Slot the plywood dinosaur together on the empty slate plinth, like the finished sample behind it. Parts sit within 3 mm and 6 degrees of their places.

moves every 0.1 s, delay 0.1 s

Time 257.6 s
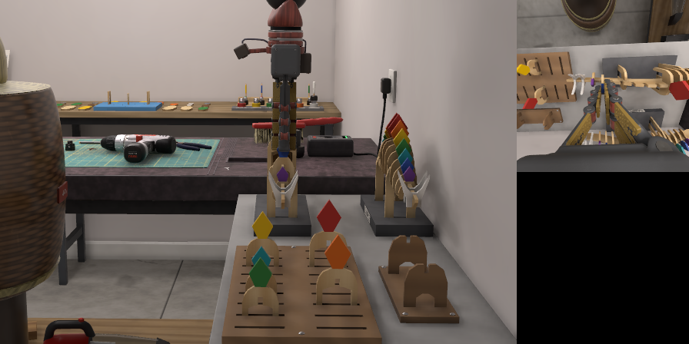C511 R512557601499600500502500600005e444408589

hold
hold
hold
R499499498
R499499497
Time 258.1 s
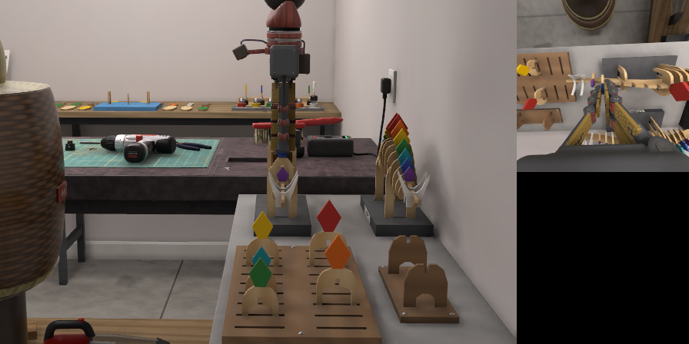C511 R512557601499600500502500600005e444408589

hold
hold
hold
R499500499
R499502499
R499504499
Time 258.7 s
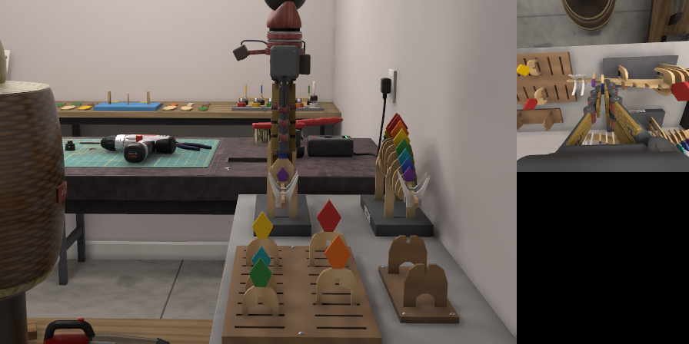C511 R512557601499600500502500600005e444408589

R499505499
R499505499
R498505498
R498505498
R499505499
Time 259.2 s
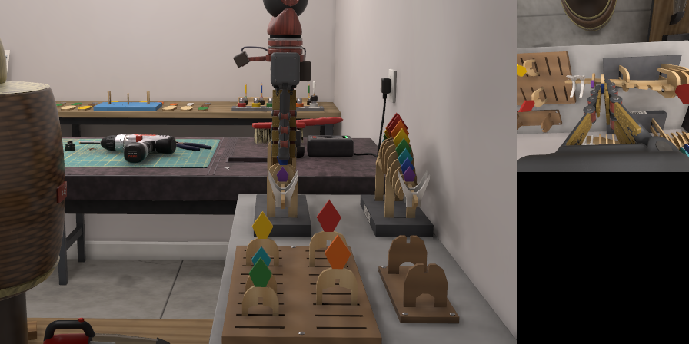C511 R512560601499600500502500600005e445410589

R500504499
R499503499
R499502499
hold
hold
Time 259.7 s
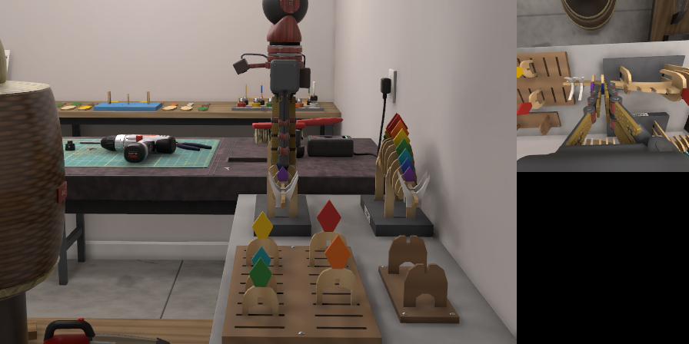C511 R512563601499600500502500600005e447412590

hold
hold
hold
R498497499
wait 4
R499501499
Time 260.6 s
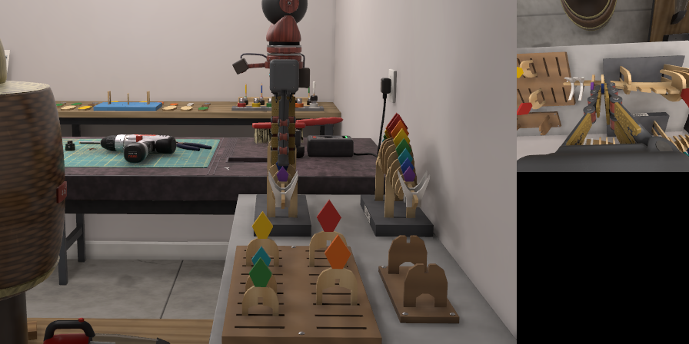C511 R511563601499600500502500600005e447411590

R499503499500500500510
R498502499500500500507
hold
hold
R499498499
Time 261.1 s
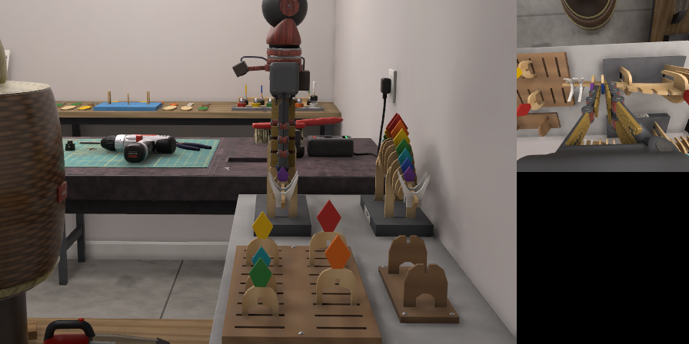C511 R511564601499600500502500600013e447412590

hold
hold
hold
hold
R499488499
R498478497
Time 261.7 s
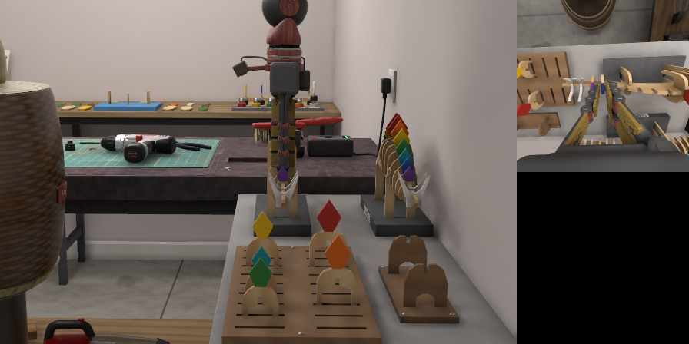C511 R511564601499600500502500600013e447412590

R498472486
R495476471500500500505
R494487456
R493500446
R493508442
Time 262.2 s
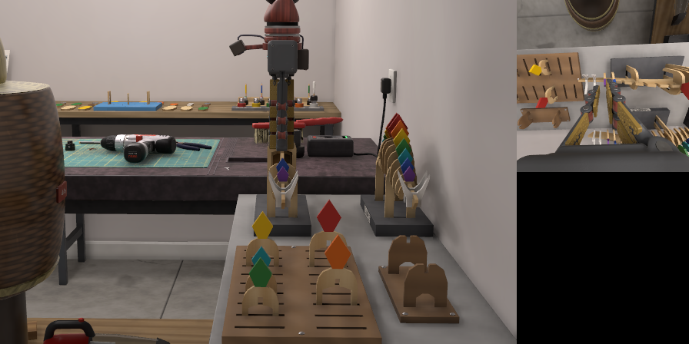C511 R510555588500600500502500600014e442405581

R493509442
R492509442
R492508442
R491508441
R492508441
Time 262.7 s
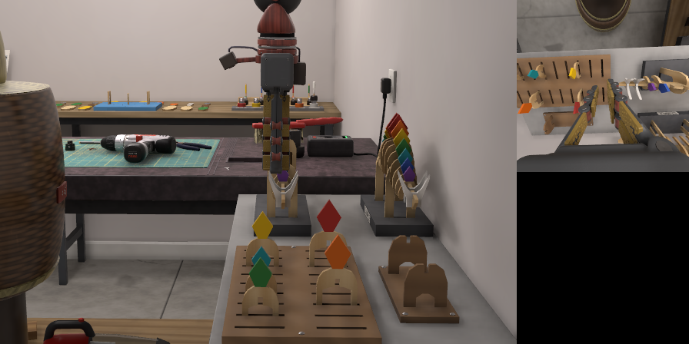C511 R506560558499600501502499600018e443408565

R492508442
R493508442
R493508442
R493508443
R493510446
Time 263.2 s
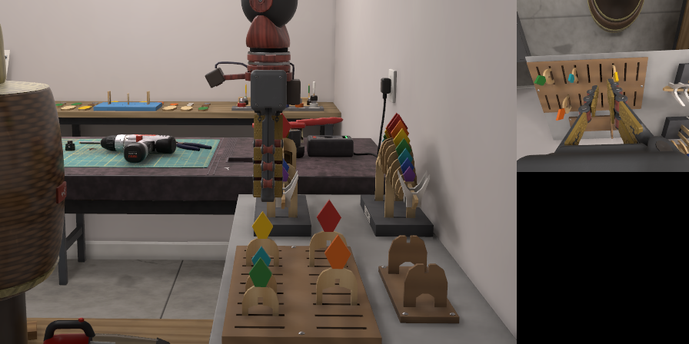C511 R503564531499600501502499600018e443411551

R494513452
R496517470
R498518488
R499512500
hold
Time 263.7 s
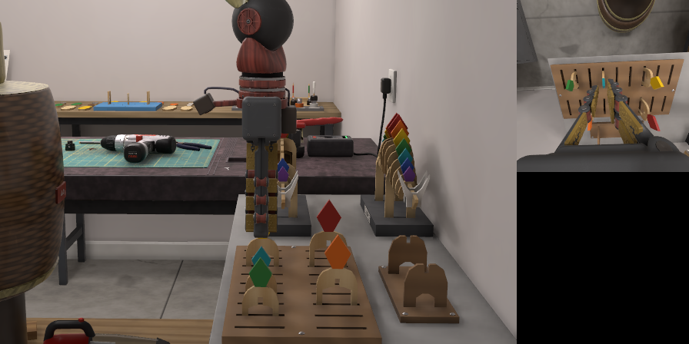C511 R501572511499600501502499600018e445419539

R499498502
hold
hold
hold
R500499502
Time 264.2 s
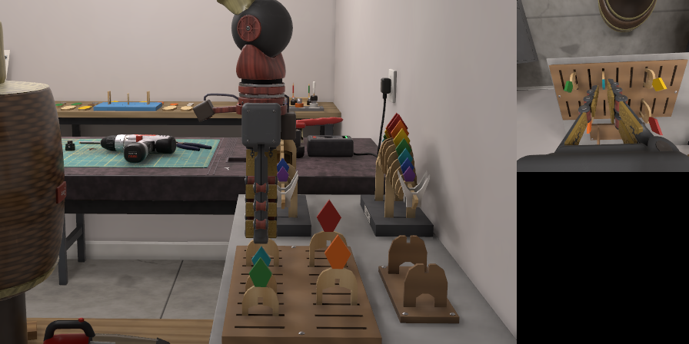C511 R501573511499600500502500600018e445419539

R500499503
hold
hold
hold
R499504501
